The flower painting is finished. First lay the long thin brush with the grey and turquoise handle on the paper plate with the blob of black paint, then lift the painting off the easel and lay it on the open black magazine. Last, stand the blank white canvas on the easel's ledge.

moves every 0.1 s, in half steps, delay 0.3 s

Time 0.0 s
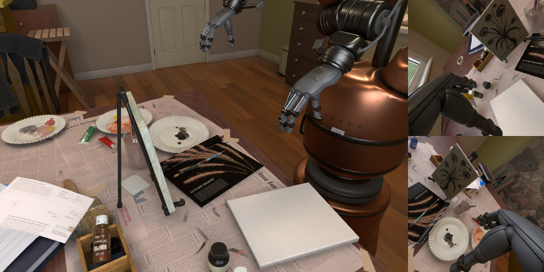C532 R511556479500600499412499452080t513490603i518589604m503590605r489590602e582474539 L550571381501600500588499548080t513510603i518411604m503411605r489410602e627478421

hold
R500504500 L500504500
R500514500e500514500 L500514500e500514500
R500528500e502530500 L500528500e502530500
R502540500e502542500 L502542500e500542500
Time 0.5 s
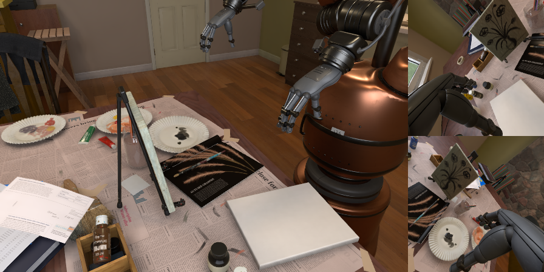C532 R511556479500600499412499452080t513490603i518589604m503590605r489590602e582474539 L550571381501600500588499548080t513510603i518411604m503411605r489410602e627478421

R502548500e498544500 L500550500e498546498
R500552500e496544498 L500552500e496546498
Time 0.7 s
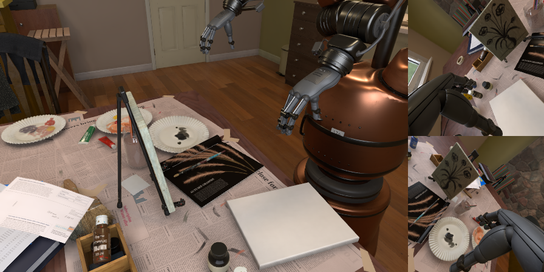C532 R511557479499600499412499452080t513490603i518589604m503590605r489590602e581475538 L550572381500600500588500548080t513510603i518411604m503411605r489410602e626479421

R500548500e498544498 L500546500e498544500
R500542500e500542500 L500540500e502542502
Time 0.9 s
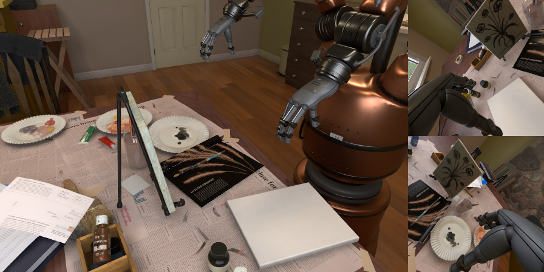C532 R511563479500600499412499452080t513490603i518589604m503590605r489590602e582480538 L550578381501600500588499548080t513510603i518411604m503411605r489410602e626484421

R502542502e500542500 L502540500e500542500
R500540500e500542500 L502540500e500540500
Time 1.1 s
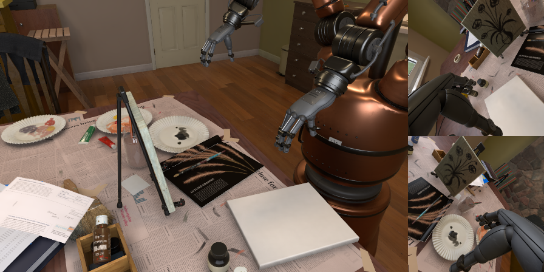C532 R511569479500600499412499452080t513490603i518589604m503590605r489590602e581485538 L550584381501600500588499548080t513510603i518411604m503411605r489410602e626489420

R500538500e500542500 L500540500e502540500
R500538500e500542500 L500538500e502540500
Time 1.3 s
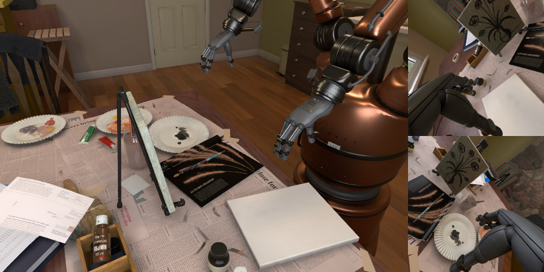C532 R511574479500600499412499452080t513490603i518589604m503590605r489590602e581489538 L550588381501600500588499548080t513510603i518411604m503411605r489410602e626493420

R500540502e500542500 L500538500e500540500
R500540500e500542500 L500540500e500540500
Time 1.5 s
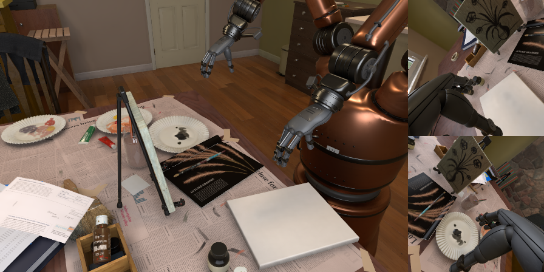C532 R511578479500600499412499452080t513490603i518589604m503590605r489590602e581494538 L550593381501600500588499548080t513510603i518411604m503411605r489410602e626498420

R500536500e502540502 L500536500e502540502
R502524500e506536504 L500524500e506532504
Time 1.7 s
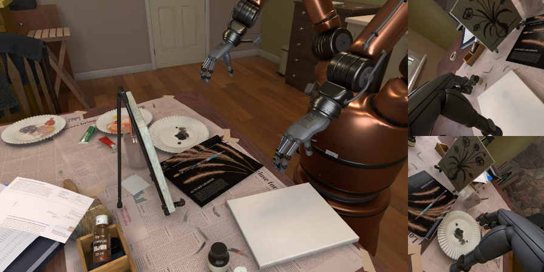C532 R511582479500600499412499452080t513490603i518589604m503590605r489590602e581498538 L550597381501600500588499548080t513510603i518411604m503411605r489410602e626502420

hold
hold
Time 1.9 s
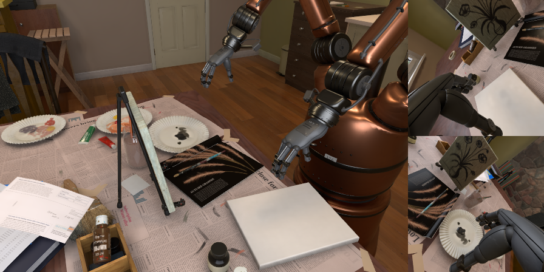C532 R511587479500600499412499452080t513490603i518589604m503590605r489590602e581503538 L550601381501600500588499548080t513510603i518411604m503411605r489410602e626507420

hold
hold
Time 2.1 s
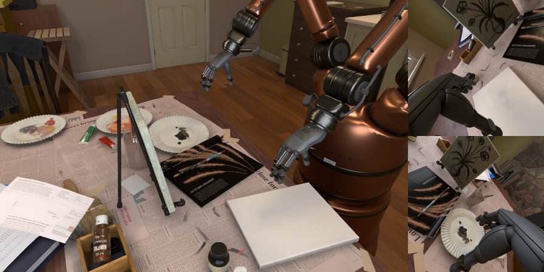C532 R511589479500600500412500452080t513490603i518589604m503590605r489590602e582507539 L550603381501600500588499548080t513510603i518411604m503411605r489410602e626511421

hold
R500500500
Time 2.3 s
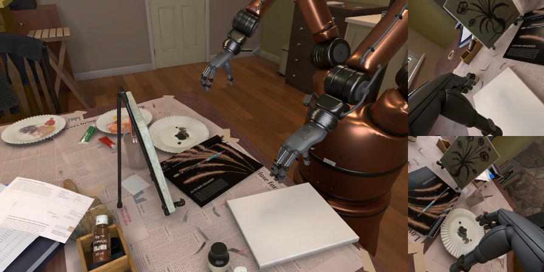C532 R511588479500600499412499452080t513490603i518589604m503590605r489590602e582507539 L550603381500600500588500548080t513510603i518411604m503411605r489410602e627511421

Ri499500500m500493500r500498500
Ri497500500m500474495r500479500
Ri496500500m501455478r501454487
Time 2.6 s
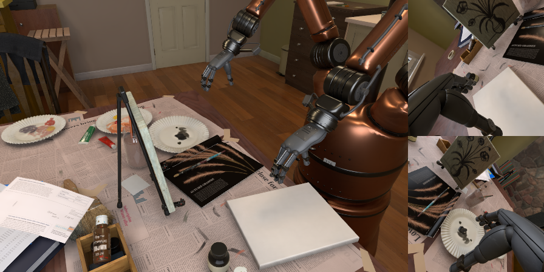C532 R511589479500600499412499452080t513490603i518589604m503590605r489590602e582507539 L550603381501600500588500548080t513510603i518411604m503411605r489410602e626511421

Ri496500500m502457461r502450465
Rm501475464r502467455
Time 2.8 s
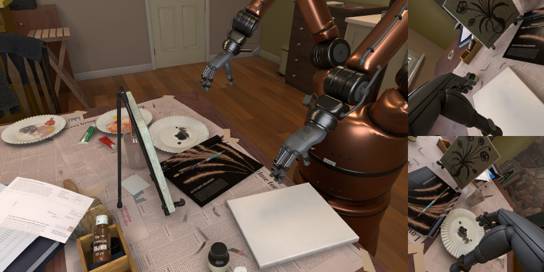C532 R511589479500600499412499452080t513490603i517589604m503585605r489588602e582507539 L550603381501600500588499548080t513510603i518411604m503411605r489410602e626511421

Rr501490469
Rm501498492r501499486
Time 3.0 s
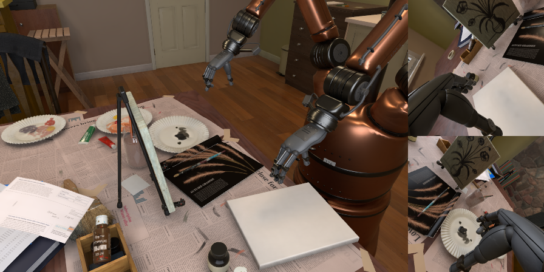C532 R511589479500600499412499452068t513490603i515589604m504552593r490555597e582507539 L550603381501600500588499548080t513510603i518411604m503411605r489410602e626511421

Rr500500495
R500500500t500506501i500494501
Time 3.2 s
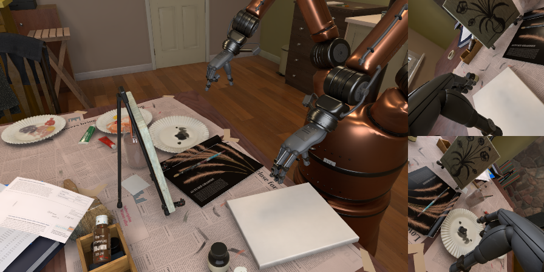C532 R511589479500600499412499452061t513490603i513588604m505538567r491534564e582507539 L550603381501600500588499548080t513510603i518411604m503411605r489410602e626511421

R498504494500504500500t500510499i500488495
R497508488498510500500t500512494i500488491
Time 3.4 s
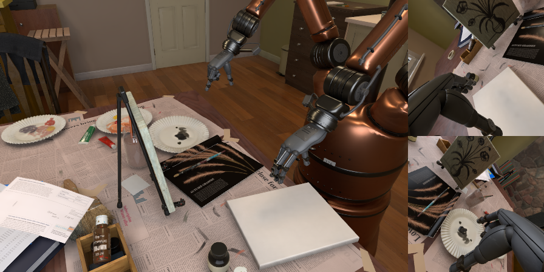C532 R511589479500600499412499452060t513489603i513588604m505537563r492534558e582507539 L550603381501600500588499548080t513510603i518411604m503411605r489410602e626511421

R494516477498520500500t500513488i500491488
R490524471498526500500t500511488i500492489
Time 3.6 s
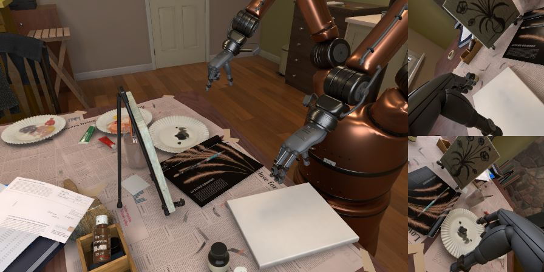C532 R511589479500600499412499452054t513493604i513583606m506536562r491534556e582507539 L550603381501600500588499548080t513510603i518411604m503411605r489410602e626511421

R487530463496532502500t501512492i501490494
R485532457496538502500t501511496i501490497
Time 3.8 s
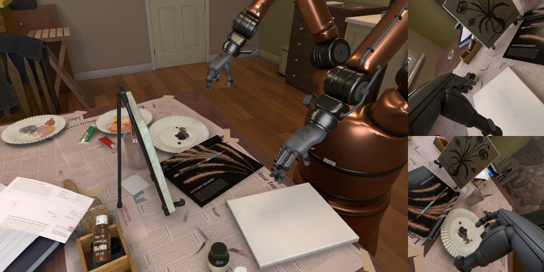C532 R510590478500600499411499455043t513499603i513574602m506536562r491534555e581507537 L550603381501600500588499548080t513510603i518411604m503411605r489410602e626511421

R485534455496540502500t501509499i501495500
R485534455496540502500t500503499i500495500
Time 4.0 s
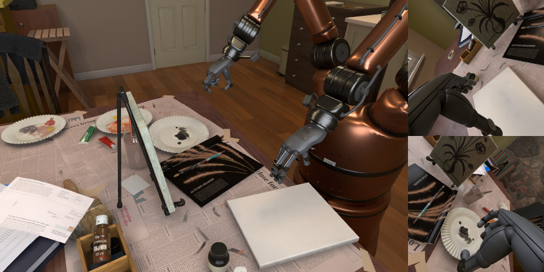C532 R509593473500600498406499466031t513509593i513568593m506536562r491534555e579508533 L550603381501600500588499548080t513510603i518411604m503411605r489410602e626511421

R485534455496540502500i501496500
R485534455496540502500
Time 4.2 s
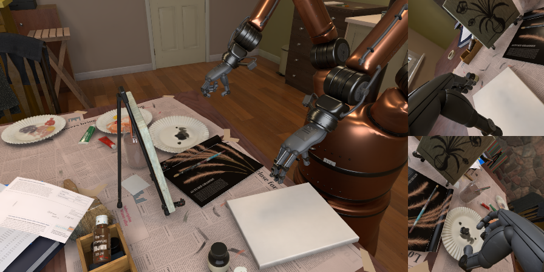C532 R507597469499600497402498480021t514516591i514562591m506536562r491534555e576509527 L550603381501600500588499548080t513510603i518411604m503411605r489410602e626511421

R485536455496538502500t500501500i500498500
R485536455496538500500t501504500
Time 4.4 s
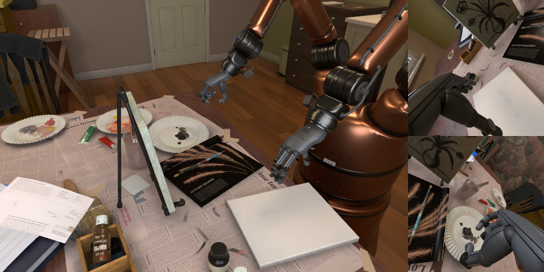C532 R506601464498600495400498495017t514518590i514560592m506536562r491534555e573512520 L550603381501600500588499548080t513510603i518411604m503411605r489410602e626511421

R485534457494538500500t500501500i500498500
R485534455494538502500t500505499i501494498m500500498r500500498
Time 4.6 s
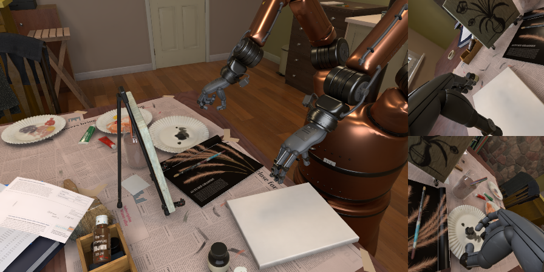C532 R504604459497600494401498510017t514517590i515558591m506536562r491534555e571515512 L550603381501600500588499548080t513510603i518411604m503411605r489410602e626511421

R485534455496540502500t500501500i500498500m499500500r501500500
R485534455496538502500t500501500i499502500r500500501
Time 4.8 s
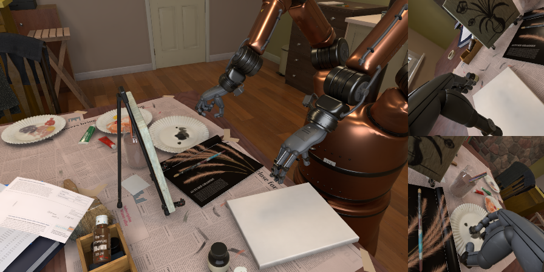C532 R503607455497600493402498520015t514519590i514557591m506536562r491534555e568519505 L550603381501600500588499548080t513510603i518411604m503411605r489410602e626511421

R485534455496538502500i499504501m500500501r500500501
R485536457496538502500
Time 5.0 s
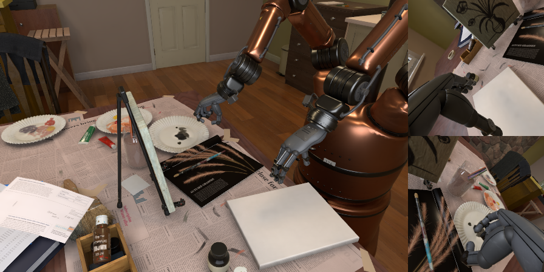C532 R500612449495600491407499537011t514521590i515554591m506536561r491534555e566524498 L550603381501600500588499548080t513510603i518411604m503411605r489410602e626511421

R485536457496538502500
R487538459496534500500
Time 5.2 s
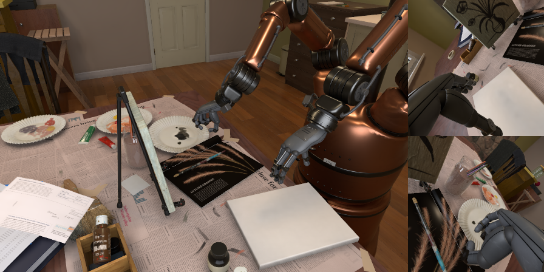C532 R499615445494599491412499547011t514521590i515555591m505536562r492534555e565530491 L550603381501600500588499548080t513510603i518411604m503411605r489410602e626511421

R490542467496526500500
R494544477498520502500
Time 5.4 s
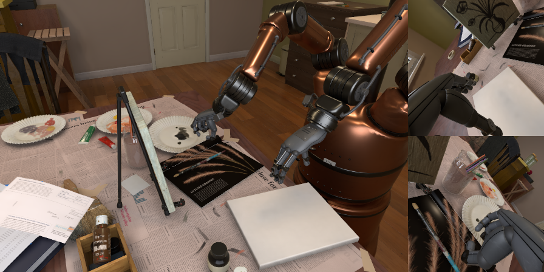C532 R497620439492599490422500562013t514521590i514557592m505536562r492534556e564538485 L550603381501600500588499548080t513510603i518411604m503411605r489410602e626511421

R495544488498512502500
R498540494
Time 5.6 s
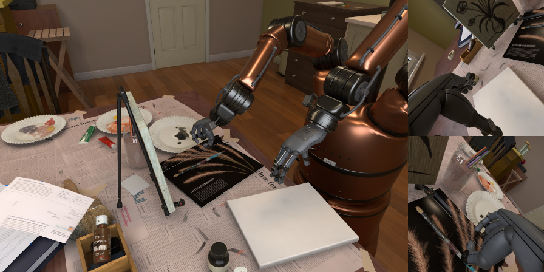C532 R496624435492599490430501571013t514521590i514557592m505536562r492534556e563547479 L550603381501600500588499548080t513510603i518411604m503411605r489410602e626511421

R500530500
R500518500500500500500
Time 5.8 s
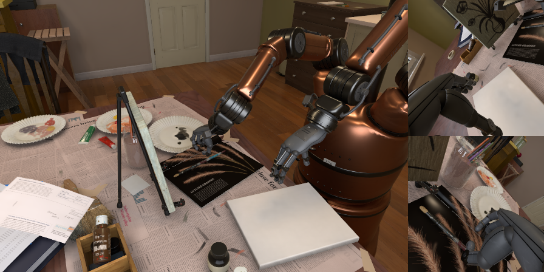C532 R495629433491599490435501576013t514521590i514557592m505536562r492534556e562554475 L550603381501600500588499548080t513510603i518411604m503411605r489410602e626511421

hold
hold
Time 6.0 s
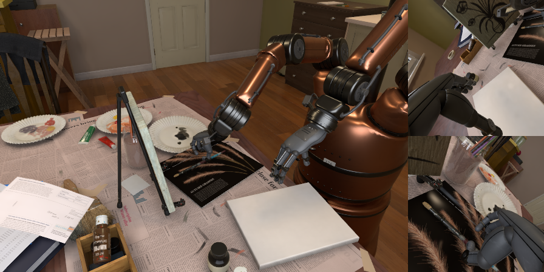C532 R495633433491599490435502576013t514521590i514557592m505536562r492534556e562559474 L550603381501600500588499548080t513510603i518411604m503411605r489410602e626511421

hold
hold
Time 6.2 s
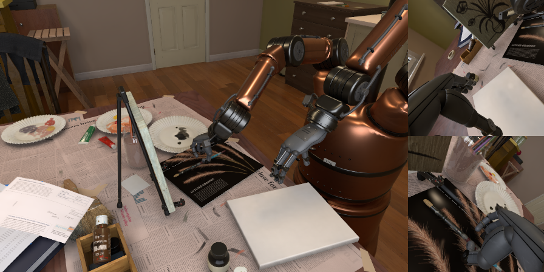C532 R495635433491599490436502576013t514521590i514557592m505536562r492534556e562560474 L550603381501600500588499548080t513510603i518411604m503411605r489410602e626511421

hold
R500502500
R500506500
R500508500
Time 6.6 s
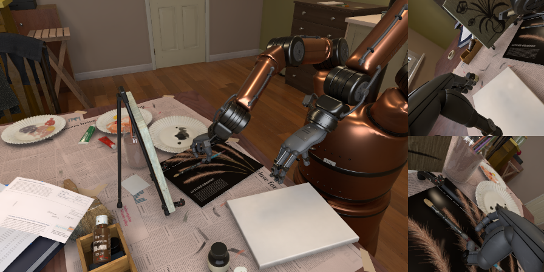C532 R495635433491599490435502576013t514521590i514557592m505536562r492534556e562560473 L550603381501600500588499548080t513510603i518411604m503411605r489410602e626511421

R500508500
R500508502
